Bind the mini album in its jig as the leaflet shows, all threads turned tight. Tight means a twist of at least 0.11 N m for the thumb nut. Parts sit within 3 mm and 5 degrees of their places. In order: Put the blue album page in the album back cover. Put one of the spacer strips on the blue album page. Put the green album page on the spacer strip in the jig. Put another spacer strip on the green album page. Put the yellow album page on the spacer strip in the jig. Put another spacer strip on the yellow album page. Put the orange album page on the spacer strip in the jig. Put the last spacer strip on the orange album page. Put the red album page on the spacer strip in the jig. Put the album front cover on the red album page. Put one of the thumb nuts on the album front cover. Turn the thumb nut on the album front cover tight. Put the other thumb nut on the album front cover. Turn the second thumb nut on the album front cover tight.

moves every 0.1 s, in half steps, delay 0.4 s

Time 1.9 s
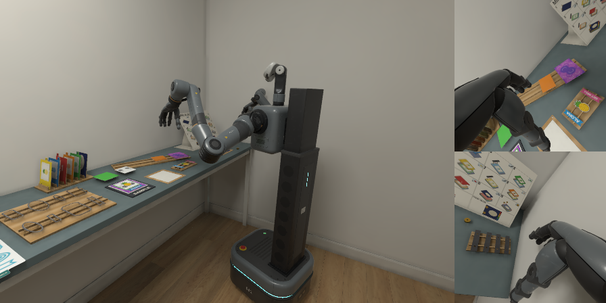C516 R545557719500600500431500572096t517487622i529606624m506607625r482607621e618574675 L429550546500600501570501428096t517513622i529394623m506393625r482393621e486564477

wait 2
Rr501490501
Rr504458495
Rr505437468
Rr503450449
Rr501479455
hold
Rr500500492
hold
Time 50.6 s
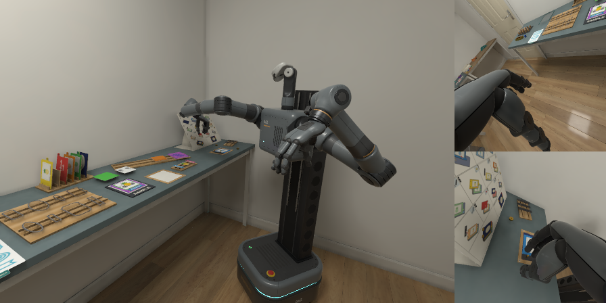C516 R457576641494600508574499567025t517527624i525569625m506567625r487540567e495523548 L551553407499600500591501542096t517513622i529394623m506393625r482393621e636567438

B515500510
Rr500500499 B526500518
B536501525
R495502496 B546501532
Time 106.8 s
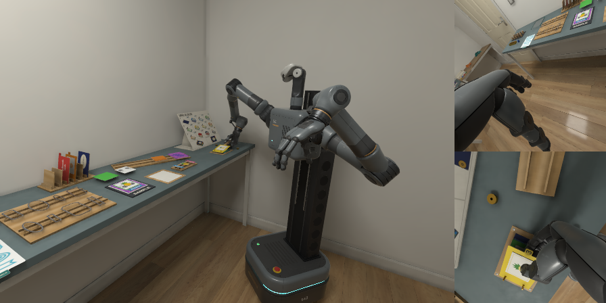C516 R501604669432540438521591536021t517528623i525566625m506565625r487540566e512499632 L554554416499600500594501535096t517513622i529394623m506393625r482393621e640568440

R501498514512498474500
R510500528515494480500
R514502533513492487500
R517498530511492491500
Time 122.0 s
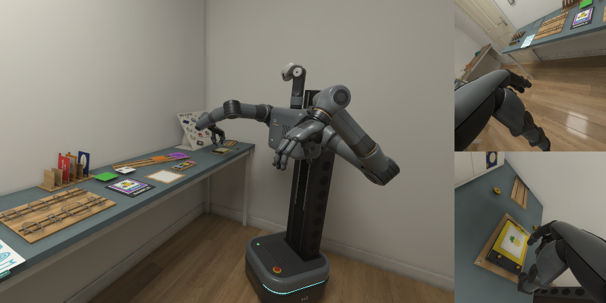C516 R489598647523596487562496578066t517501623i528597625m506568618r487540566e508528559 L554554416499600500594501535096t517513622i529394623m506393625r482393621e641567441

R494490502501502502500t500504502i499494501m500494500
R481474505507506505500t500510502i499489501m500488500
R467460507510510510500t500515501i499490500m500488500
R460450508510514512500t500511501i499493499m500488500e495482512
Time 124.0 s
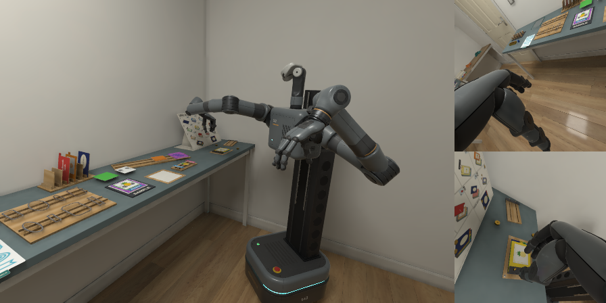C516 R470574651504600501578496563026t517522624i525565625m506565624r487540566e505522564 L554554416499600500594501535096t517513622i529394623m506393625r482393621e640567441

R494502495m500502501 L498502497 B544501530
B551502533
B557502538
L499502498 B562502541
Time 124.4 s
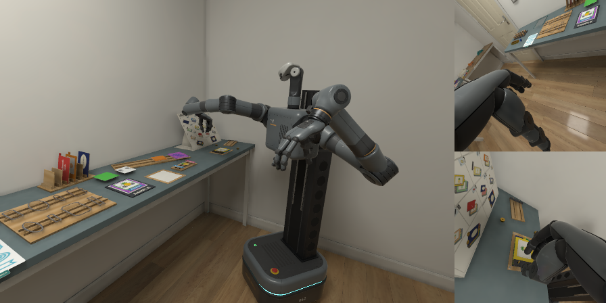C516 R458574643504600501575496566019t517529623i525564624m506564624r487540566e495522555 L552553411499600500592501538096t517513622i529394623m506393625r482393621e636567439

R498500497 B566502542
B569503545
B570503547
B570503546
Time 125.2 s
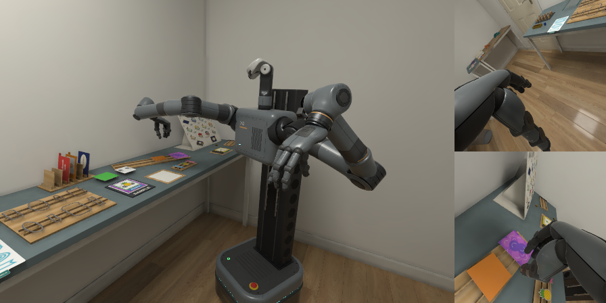C516 R395575580503600502557496582021t517528624i525565625m506566625r487540567e451522503 L543554379500600500580501560096t517513622i529394623m506393625r482393621e617567426

B550502532
B542502527
B535501523
B527501515
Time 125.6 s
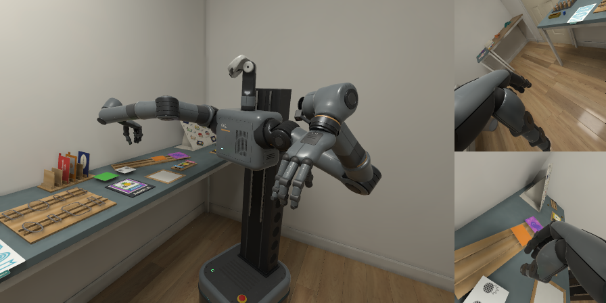C516 R369575542503600503546496589021t517528624i525565625m506566625r487540567e435522474 L541554361500600500572500569096t517513622i529394623m506393625r482393621e609567418

R503500505 L500498502 B517501510
R501500506 L498498502 B508501505
hold
hold
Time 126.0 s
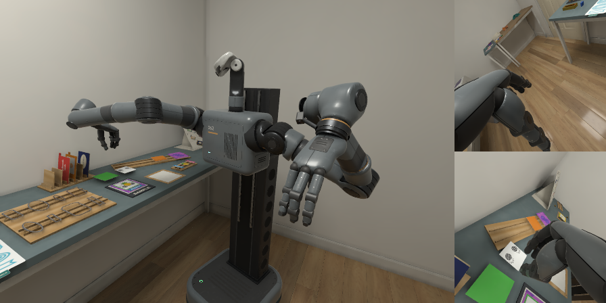C516 R355574516503600503539496592021t517528624i525565625m506566625r487540567e427522456 L541554350500600500566500575096t517513622i529394623m506393625r482393621e605567412

hold
hold
hold
hold
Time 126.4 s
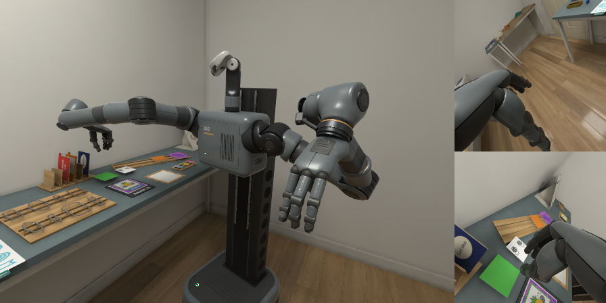C516 R353575513503600503538496593021t517528624i525565625m506566625r487540567e426522454 L540554348500600500565500576096t517513622i529394623m506393625r482393621e604567411

hold
hold
hold
R486490492503504507500 B500500500
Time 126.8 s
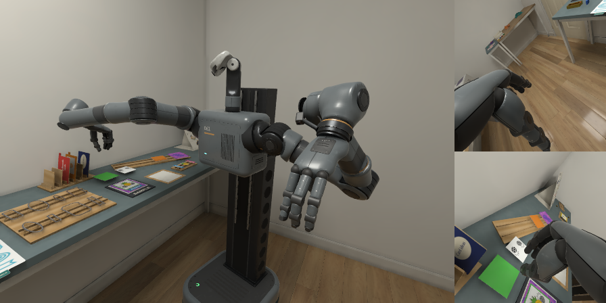C516 R353575513503600503538496593021t517528624i525565625m506566625r487540567e426522454 L540554348500600500565500576096t517513622i529394623m506393625r482393621e604567411

R472478483505508515500
R461468475508512523500
R454464472509514527500e493502503
R448464473509514527500
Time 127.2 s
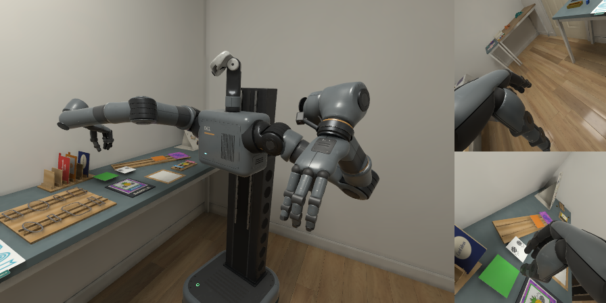C516 R352574512502600503538496592021t517528624i525565625m506566625r487540567e426523454 L540554348500600500565501576096t517513622i529394623m506393625r482393621e604567411

R445472480509512525500
R442496493507508517500
R442518505504504509500
R452526513
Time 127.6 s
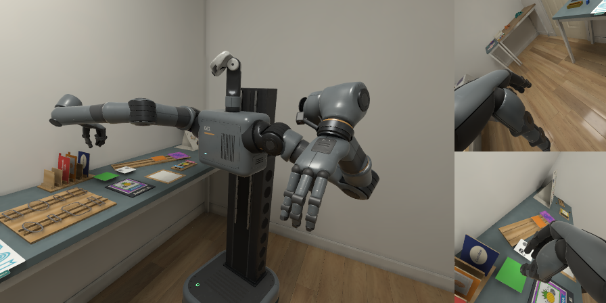C516 R343567507486598510547498588021t517528624i525565625m506566625r487540567e424524454 L540554348500600500565501576096t517513622i529394623m506393625r482393621e604567411

R466522513
R483512507498500500500
hold
hold
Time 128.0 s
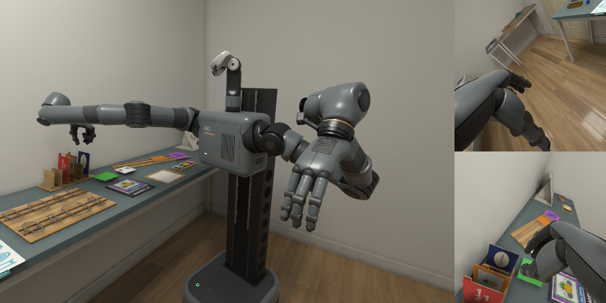C516 R330567506476596516552499586021t517528624i525565625m506566625r487540567e416528459 L540554348499600500565501576096t517513622i529394623m506393625r482393621e604567411

hold
R484512501500498500500t500504500i500498500m500497500e487518508
R470524502500496502500t500505500i500495500m500495500e478534514
R467534500t500502500i500499500m500499500
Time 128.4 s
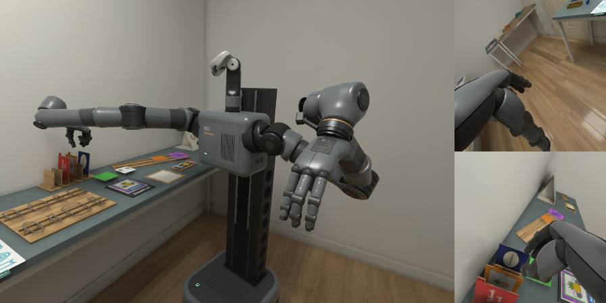C516 R327570508476596515552499586021t517528624i525565625m506566625r487540567e413529461 L540554348499600500565501576096t517513622i529394623m506393625r482393621e604567411

R471536499t500506498i500498499m500498499r500500498
R479540498t500501500i500498500m500498500r500501500
R485538497t500503499i500498500m500498500r500501500
R489534494t500504499i500497500m500497499r500500498
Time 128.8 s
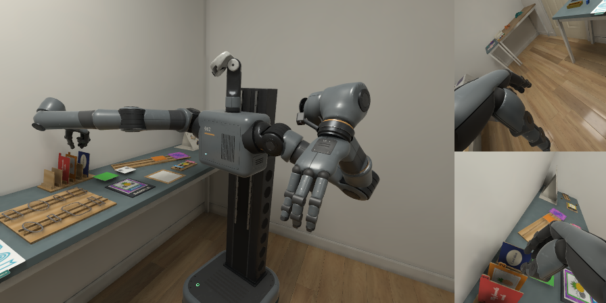C516 R323573508475596515550500586014t517532624i525562625m506562625r487540567e410534463 L540553348499600500565501576096t517513622i529394623m506393625r482393621e604567411

R493526497500498500500t500499500i500499500m500499500r500500501
R498514498
R500504500t500497501i500501500m500501501
hold
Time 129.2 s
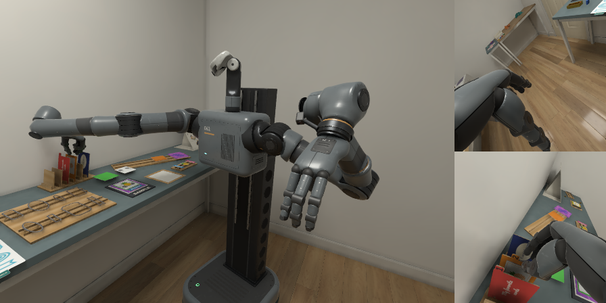C516 R319580507475596515550500586010t517534623i525561624m506561624r487541566e407538466 L540554348499600500565501576096t517513622i529394623m506393625r482393621e604567411

hold
Rt500502500i500498500m500497500
Rt500505500i500496500m500495500
Rm500494500
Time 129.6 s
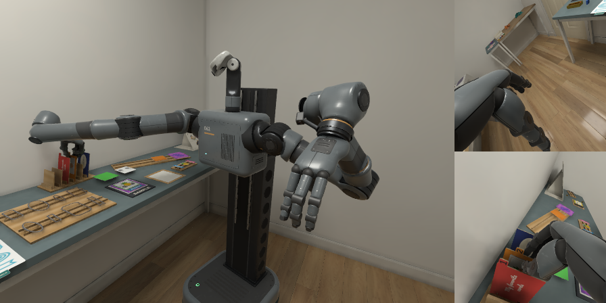C516 R318584507475596515550500587010t517533623i525560624m506560625r487541567e407540466 L540554348499600500565501576096t517513622i529394623m506393625r482393621e604567411

Rt500504500i500496500m500494500
Rt500504500i500496500m500495500
Rt500499500i500496500m500500499
Rt501508497i500498499m500495497r500500499
Rt503523491i499491496m500488494r500500497
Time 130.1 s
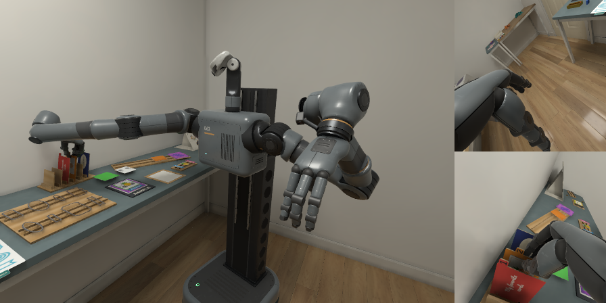C516 R318584507475596515550500587002t517537624i524557624m506555625r487541567e407540466 L540554348500600500565501576096t517513622i529394623m506393625r482393621e604567411

Rt505535481i499485492m500482490
Rt506537479i499482491m500480488r500500497
Rr500500497
Rr500500497
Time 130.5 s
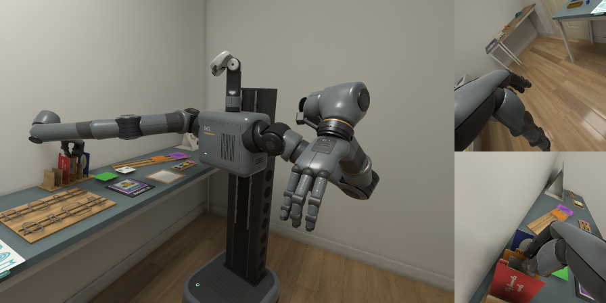C516 R318584507475596515550500587000t517538624i524554625m506554625r487541567e407540466 L540554348500600500565501576096t517513622i529394623m506393625r482393621e604567411

Rr500500497
Rt506534481r500500497
hold
Rr500501497
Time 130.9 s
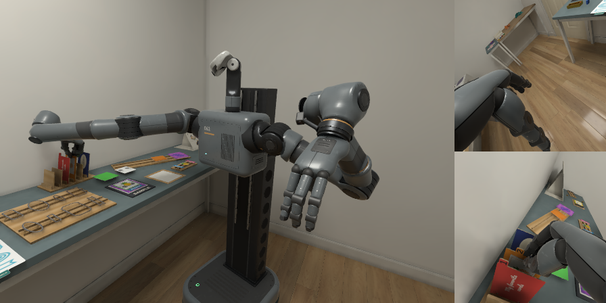C516 R318584507475596515549500587000t517542622i524554624m506553625r487541563e407540466 L540554348500600500565501576096t517513622i529394623m506393625r482393621e604567411

R502500500
R515492495
R533480490m500480487r500501499e531482470
R552468482e549476456
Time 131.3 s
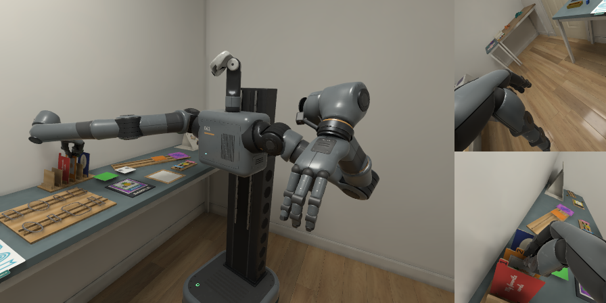C516 R318584507475596515549500587000t517542622i524553624m506553625r487541559e407540466 L540554348500600500565501576096t517513622i529394623m506393625r482393621e604567411

R567460477e560476452
R578456473e572478450
R583456474500500500500e579478453
R577462490490500502500e571466464
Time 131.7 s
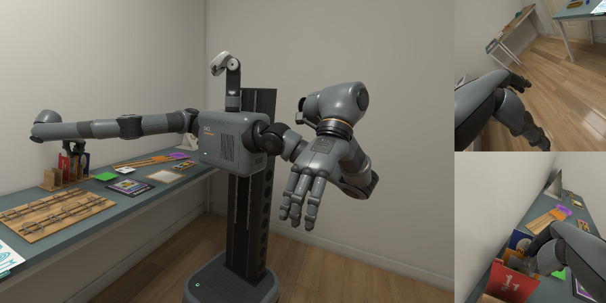C516 R321582506475596515549500587000t517542622i524554624m506553625r487542557e410538463 L540554348500600500565500576096t517513622i529394623m506393625r482393621e604567411

R567476510480498504500e559444479
R550494529472496503500e540430495
R532506543468496504500e516436507
R525514548464496505500e501444514
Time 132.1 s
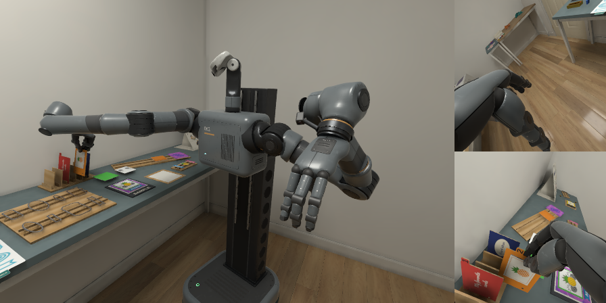C516 R339572500473595514549501587000t517542622i524554624m506553625r486543557e429531451 L540554348500600500565500576096t517513622i529394623m506393625r482393621e604567411

R523514547464494505500e493444520
R523514547465494507500e487442527
R525512546467496506500e484442532
R525512544469496506500i498481491
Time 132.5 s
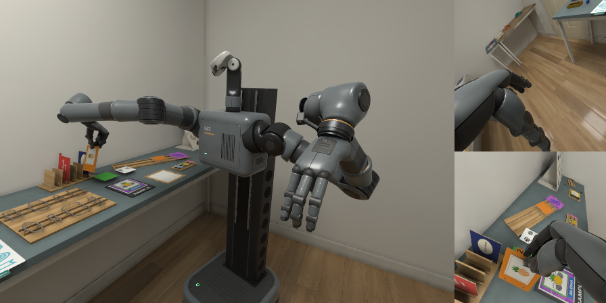C516 R349571506470595492546522586000t517542622i524554624m506552624r486543557e434517451 L541554348500600500565500576096t517513622i529394623m506393625r482393621e604567411

R522514543471496506500
R519512537472496505500
R516510530478496504500
R513508524482496503500
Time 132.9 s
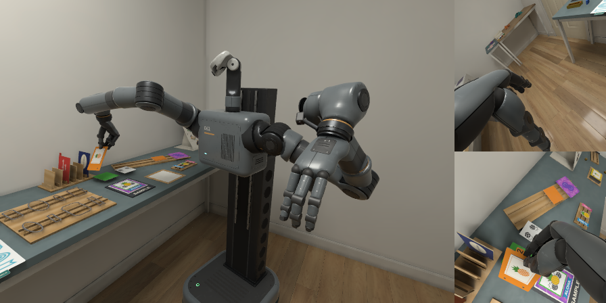C516 R353574514467589469542543580000t517542622i524554624m506552624r486543557e431508456 L540554348500600500565500576096t517513622i529394623m506393625r482393621e604567411

R510506519486498503500
R506502511492500501500e492482522
hold
hold
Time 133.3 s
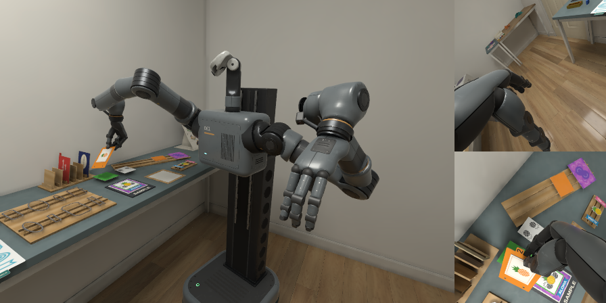C516 R358576521465579451537560570000t517542622i524554624m506552624r486543557e426498464 L540554348500600500565501576096t517513622i529394623m506393625r482393621e604567411

hold
hold
B495500497
B487500491
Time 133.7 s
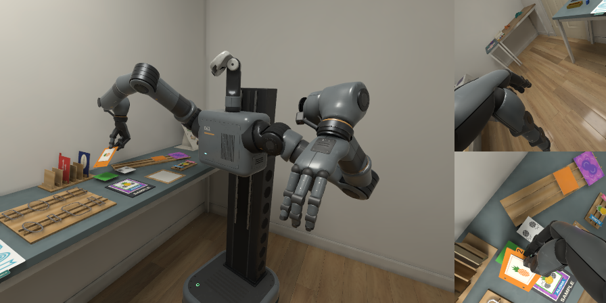C516 R359577523464575445536566566000t517542622i524554624m506552624r486543557e424495469 L540554348500600500565501576096t517513622i529394623m506393625r482393621e604567411

B477500483
B467501476
R504498507 L501496506 B458501471
Ri498480490m500481488 B452501467
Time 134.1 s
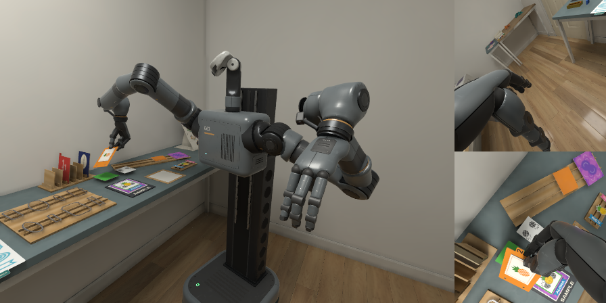C516 R359577523464576445536565567000t517542622i524554624m506552624r486543557e424495470 L540554348500600500565500576096t517513622i529394623m506393625r482393621e604567412

B446502464
B439502458
B435503455
L503498503 B433503453
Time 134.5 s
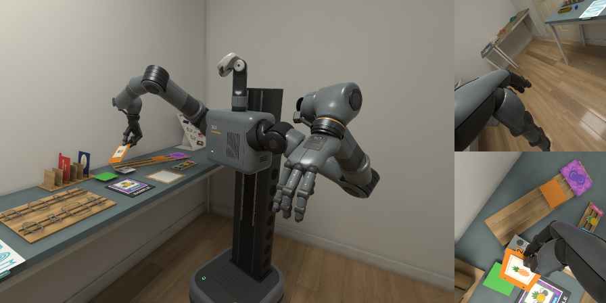C516 R370577544461576448541565564000t517542622i524554624m506552624r486543557e432495486 L539554356500600500570500571096t517513622i529394623m506393625r482393621e607567415

B431503451
B431503453
R499500498 B431503453
B435503455
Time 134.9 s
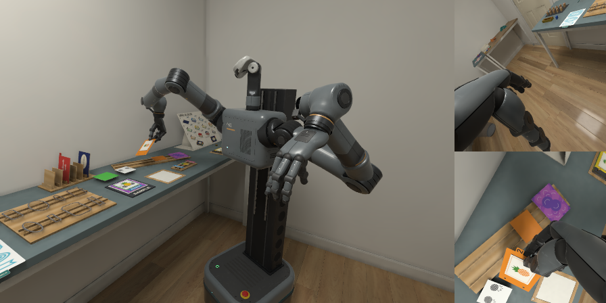C516 R395577579455576453548565559000t517542622i524554624m506552624r486543557e448495514 L539554373500600500578500562096t517513622i529394623m506393625r482393621e614567423

B438503458
B444502462
B450502467
B457501471
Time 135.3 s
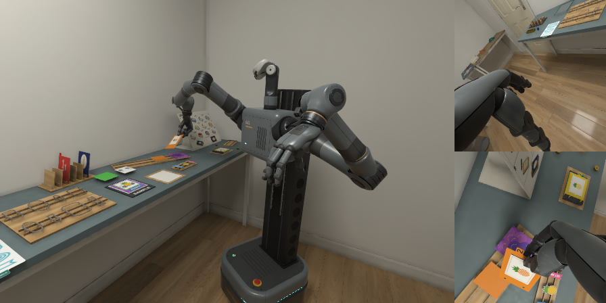C516 R434577622447576461557565550000t517542622i524554624m506552624r486543557e479495552 L543553394499600500588501548096t517513622i529394623m506393625r482393621e626567432

B465501476
R496500498 B474501482
R495500497 L500502497 B483501488
L497502497
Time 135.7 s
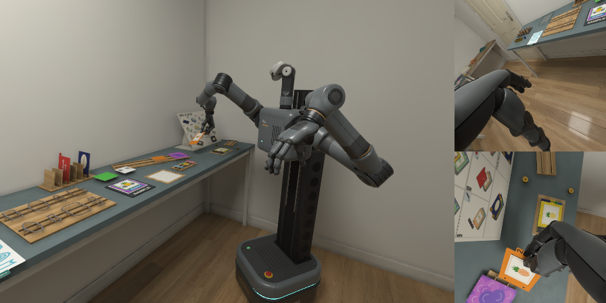C516 R462577645444575467562566544000t517542622i524554624m506552624r486543557e496495568 L547553408499600500592501539096t517513622i529394623m506393625r482393621e632567436

hold
hold
hold
hold
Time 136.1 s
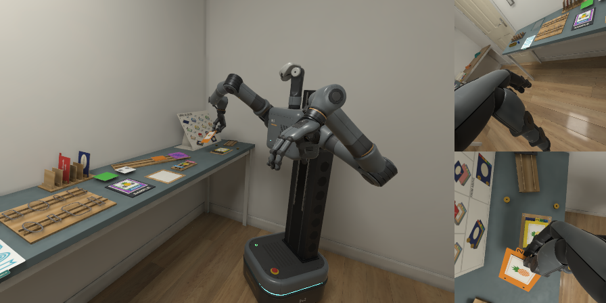C516 R479577657442575470564566540000t517542622i524554624m506552624r486543557e509495577 L550553415499600500594501534096t517513622i529394623m506393625r482393621e637567438

hold
hold
hold
hold
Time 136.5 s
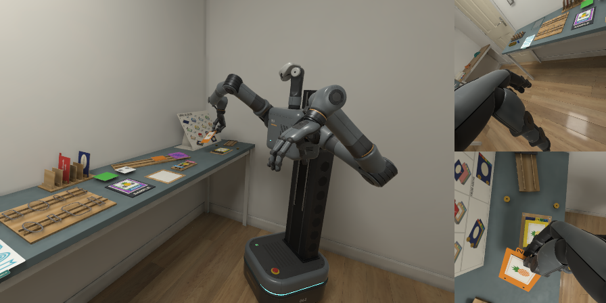C516 R478577656442576470564565540000t517542622i524554624m506552624r486543557e508495577 L550554414500600500594500534096t517513622i529394623m506393625r482393621e637567438

hold
R528510508495496507500
R555522516490490513500
R579532525487486522500e514452588
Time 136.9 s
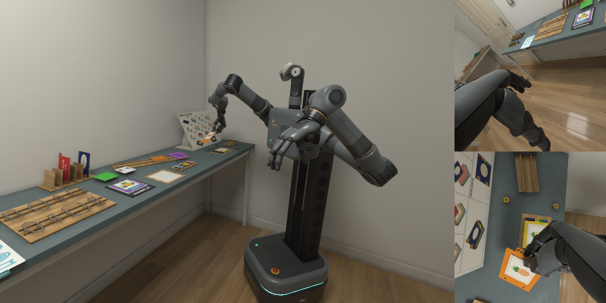C516 R479577656442576470564565540000t517542622i524554624m506552624r486543557e509495577 L550554414499600500594501534096t517513622i529394623m506393625r482393621e636567438

R593538529484484524500e520450617
R601542530482484526500t506533482i498479489e527460640
R601542530482482526500e534478652
R596540526482482526500e539498651
